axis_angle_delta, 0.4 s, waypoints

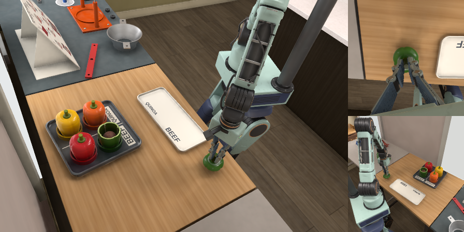R 243 342 75, 0 -1 -100, 60 -80 0, 12. Base. Camera 617 839 872, -25 -64 -73, -96 23 12

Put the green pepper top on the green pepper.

position: 14.3 -6.5 4.8; rotation: 0.02 -0.01 -1.00 2.7; gripper: 1.0
base: 0.0 0.0 0.0
